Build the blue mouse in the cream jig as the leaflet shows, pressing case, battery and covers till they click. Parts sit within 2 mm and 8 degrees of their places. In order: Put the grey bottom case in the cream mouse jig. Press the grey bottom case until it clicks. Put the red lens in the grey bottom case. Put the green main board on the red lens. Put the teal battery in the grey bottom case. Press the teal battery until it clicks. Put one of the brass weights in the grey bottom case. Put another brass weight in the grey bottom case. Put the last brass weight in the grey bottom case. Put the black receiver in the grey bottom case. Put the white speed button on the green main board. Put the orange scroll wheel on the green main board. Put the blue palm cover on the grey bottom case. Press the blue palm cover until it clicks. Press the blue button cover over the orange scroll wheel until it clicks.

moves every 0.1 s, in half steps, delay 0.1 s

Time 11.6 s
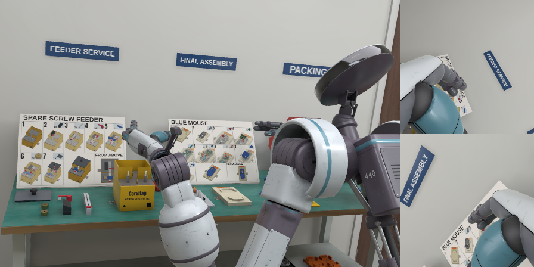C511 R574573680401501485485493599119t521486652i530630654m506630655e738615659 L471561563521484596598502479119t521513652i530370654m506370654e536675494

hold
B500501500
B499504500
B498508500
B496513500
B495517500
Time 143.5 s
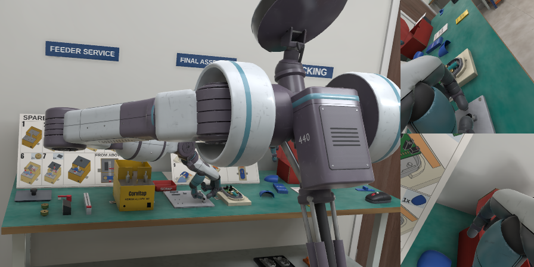C511 R598611725520598497514500599040t521516653i521600655m509554593e666532622 L516636625495598517410503457002t524458633i527425636m508446593e411561533

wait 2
Lt500498500i500503500
Lt500495500i501506500
hold
Lt500496500i501506500
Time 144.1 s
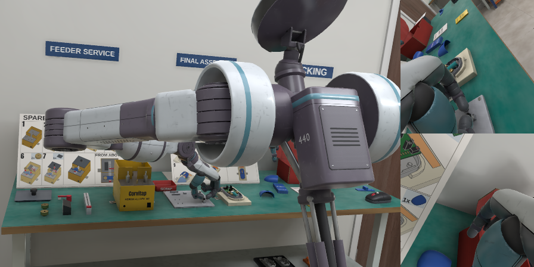C511 R598611725520598497514500599040t521516653i521600655m509554593e666532622 L516636625495598517410503457000t524454633i527430636m508446593e411561533

Lt500497500i501505500
Lt500497500i500504500
L501494502t500501500i500501499
L504472503t500499498i500503497m500500498
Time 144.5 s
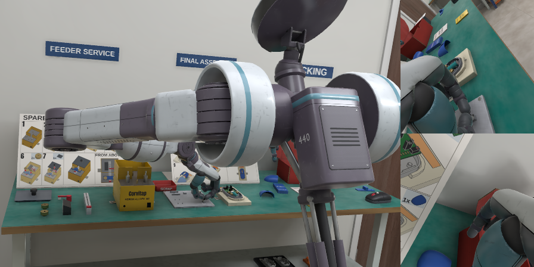C511 R598611725520598497514500599040t521516653i521600655m509554593e666532622 L516635625495598517410503457000t524453634i528433637m508446593e411561533

L515450508t501497498i501504497m501501496
L549454524
L584474538m500500496e546496576
L604490548t500496498m500500496e565506591
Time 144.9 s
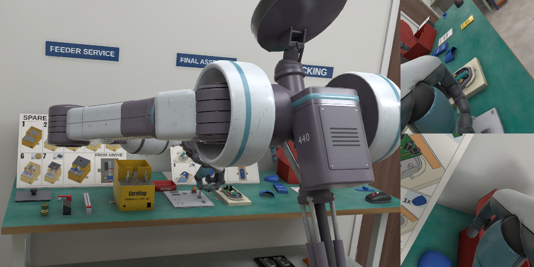C511 R598611725520598498514500599040t521516653i521600655m509554593e666532622 L525627630496598517410503457000t524454633i528433635m509447589e416559541

L606496552m500500496e570510589
L602500549m500500496e574514583
L594502545e571514573
L570510531m500499497e557514551
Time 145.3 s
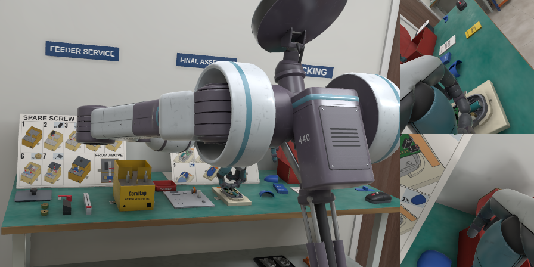C511 R598611725520598497514500599040t521516653i521600655m509554593e667532622 L545627640495599516410503457000t524454633i528433635m509446584e431561559

L542518518
L517514508
hold
hold
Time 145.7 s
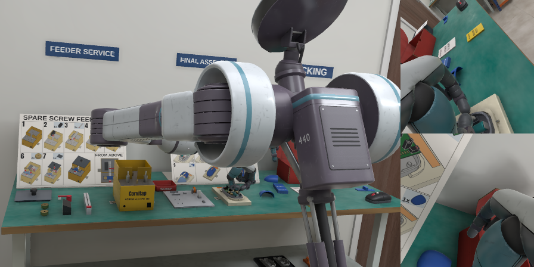C511 R598611725520598497514500599040t521516653i521600655m509554593e666532622 L551629643495598517410503457000t524454633i528433635m509445582e435563563

hold
L503506501501500502500
L503510501
L502512499501498502500
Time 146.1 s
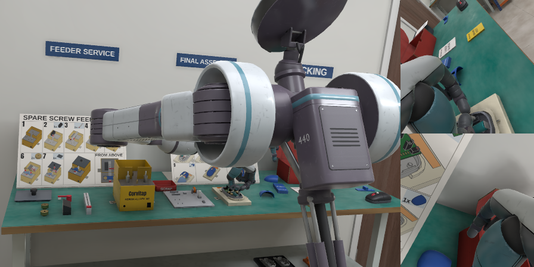C511 R598611725520598497514500599040t521516653i521600655m509554593e666532622 L551630643494598517410502457000t524454633i528433635m509445582e436564563

L500510500
hold
hold
hold
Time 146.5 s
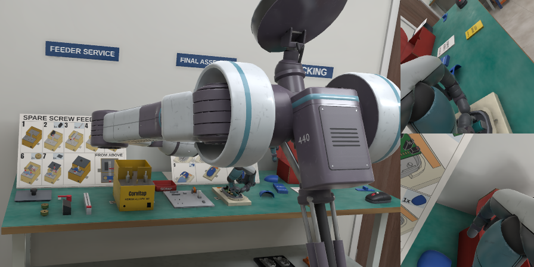C511 R598611725520598497514500599040t521516653i521600655m509554593e666532622 L551632643494598518410502456000t524454633i528433635m509445582e436564563

L500502500
L500506500
L500508500
L500506500
hold
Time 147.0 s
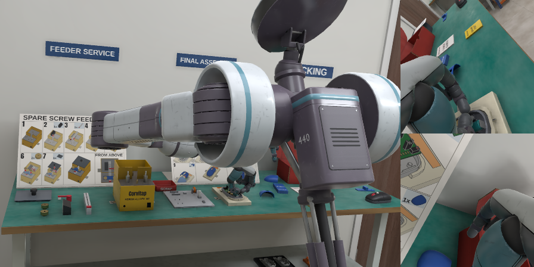C511 R598611725520598497514500599040t521516653i521600655m509554593e666532622 L551633643494598517410502456000t524454633i528433635m509445582e436565563

hold
Li500502499m500499499
Lt500499500i500501500m500500499
Lt500501500i500499500m500501500
Lm500501501
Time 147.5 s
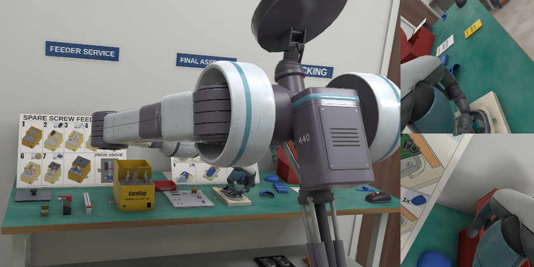C511 R598611725520598497514500599040t521516653i521600655m509554593e666532622 L551633643494598518410502456000t524454633i528433636m509445581e436565563

Lt500502500i500498500
Lt500504500i499495500m500500504
Lt500505500i499493500m500500507
Lt500503500m500500508
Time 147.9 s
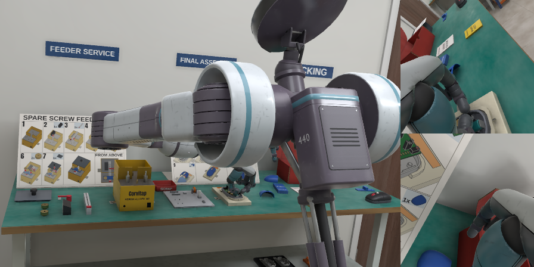C511 R598611725520598497514500599040t521516653i521600655m509554593e666532622 L551633643494598518410502456000t524457634i527430636m509446584e436565563

Lt500501500m500500507
hold
hold
hold
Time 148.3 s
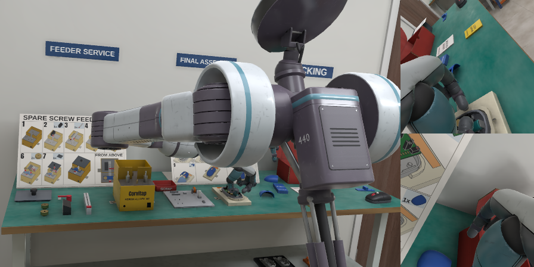C511 R598611725520598497514500599040t521516653i521600655m509554593e666532622 L551633643494598518410502456002t524459633i527425636m509446592e436565563

L500494500
L493474499m500500501
L482454500
L447460496
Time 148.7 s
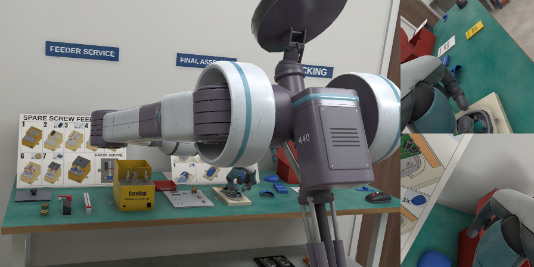C511 R598611725520598497514500599040t521516653i521600655m509554593e666532622 L550630643494598518410502456002t524459633i527425636m509446593e436564563

L411480493e443472454
L388496491499502498500e434478438
L384498492e436482433
L388500491e443488434
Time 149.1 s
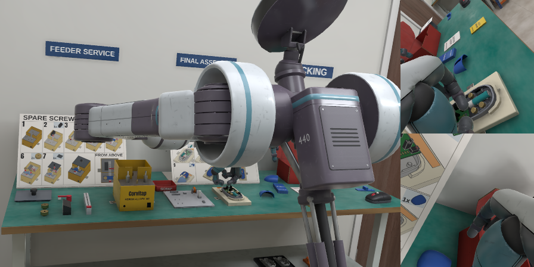C511 R598611725520598497514500599040t521516653i521600655m509554593e666532622 L530625641495598518410503457002t524459633i527425636m509446593e422558551

L395500492e451490437
L415502493e464492451
L439500497
L469502499
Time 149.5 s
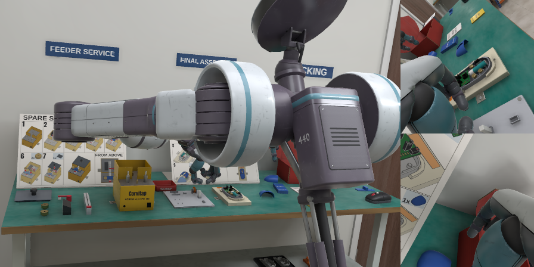C511 R598611725520598497514500599040t521516653i521600655m509554593e666532622 L512625639495598518410503457002t524459634i527425636m509446593e414557540

hold
hold
hold
L503512492499500498500
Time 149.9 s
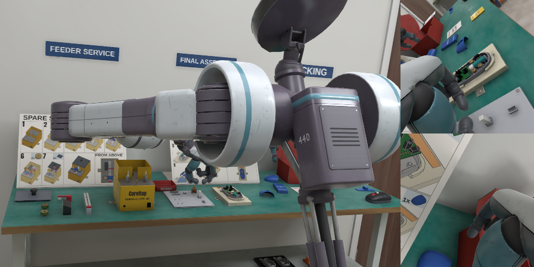C511 R598611725520598497514500599040t521516653i521600655m509554593e666532622 L511626639495598518410503457002t524459634i527425636m509446593e413557539

L507526486
L507530486
L504524494
L502520499
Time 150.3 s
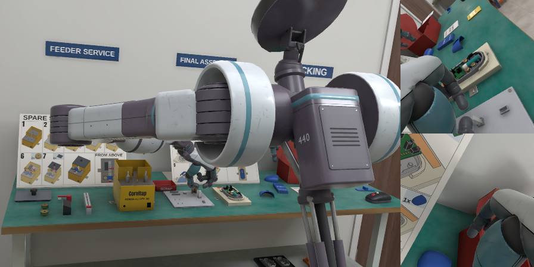C511 R598611725520598497514500599040t521516653i521600655m509554593e666532622 L512630637496598517410504457002t524459634i527425636m509446593e414560538

L502518499
L502512499
hold
hold
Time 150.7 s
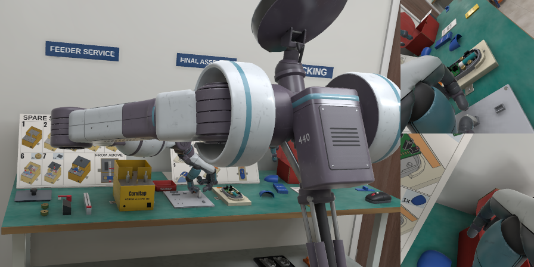C511 R598611725520598497514500599040t521516653i521600655m509554593e666532622 L512633637496598517410504457002t524459634i527425636m509446593e414561538

hold
Lt500496500i500504500
Lt500495500i500505500
Lt500495500i500505500
Lt500496500i501505500
Lt500496500i501505500
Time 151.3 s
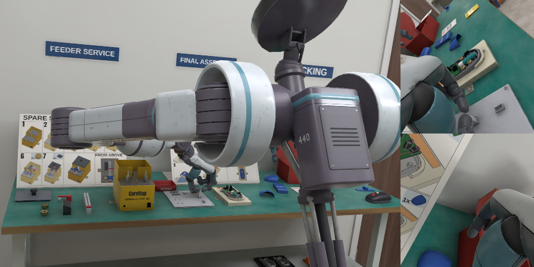C511 R598611725520598497514500599040t521516653i521600655m509554593e666532622 L512633637496598517410504457000t524454633i527430636m509446593e414561538

Lt500501499i500501499
L500488500t500499498i500502498m500500499
L503466501t501497497i501504497m500501496e495476504
L523456511
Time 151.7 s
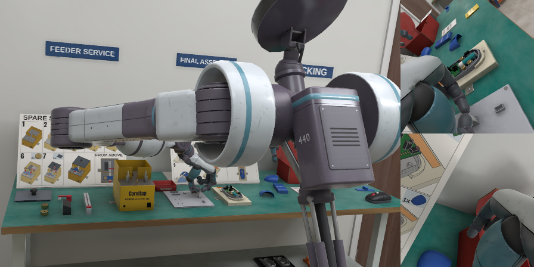C511 R598611725520598497514500599040t521516653i521600655m509554593e666532622 L512631637496598517410504457000t524454633i527431635m509446592e414559538

L554464526t501495498m500500496
L581482537m500500496
L594492545m500500496e557502575
L594498545m500500496e563506574
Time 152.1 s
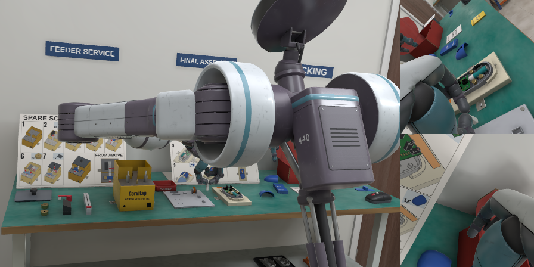C511 R598611725520598497514500599040t521516653i521600655m509554593e666532622 L521625641496598517410504457000t524454633i528431636m509446588e418558546

L588498543e563504568
L575498533m500500496e554506554
L558498526e543504540
L536500516m500500497e526504523
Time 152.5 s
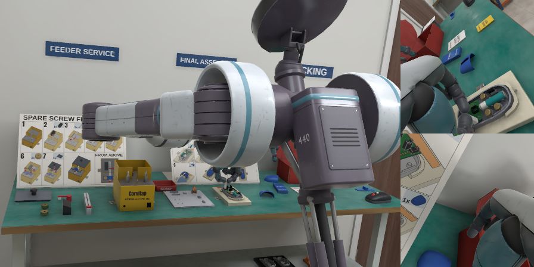C511 R598611725520598497514500599040t521516653i521600655m509554593e666532622 L541625651495599517410503457000t524454633i528431636m509447582e433559562

Lm500499498
hold
hold
Lt501496498m500498498
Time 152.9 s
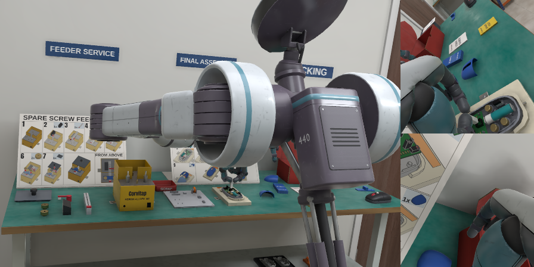C511 R598611725520598497514500599040t521516653i521600655m509554593e666532622 L544625652496598517410503457000t524454633i528431636m509446580e434559563

L500502500
L500504500502498499500
L499506498504498498500
L499508498
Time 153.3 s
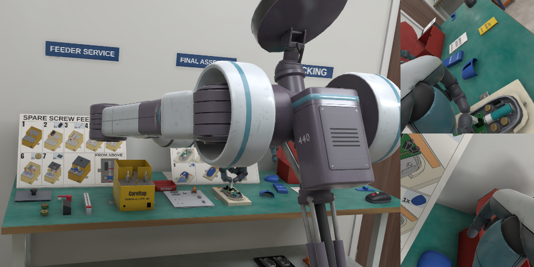C511 R598611725520598497514500599040t521516653i521600655m509554593e666532622 L544625652496598518410504456000t524454633i528431636m509444578e434560563

L499508498
hold
hold
hold
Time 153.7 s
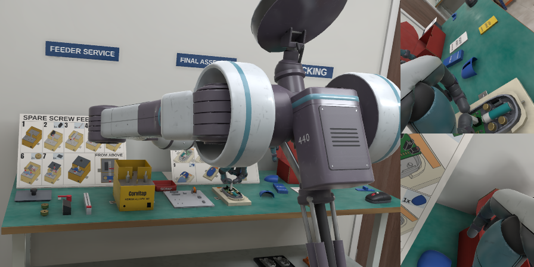C511 R598611725520598497514500599040t521516653i521600655m509554593e666532622 L544627652496598519410505456000t524454633i528431636m509444578e434561562

L500502500
L500506500
L500508500
L500508500
hold
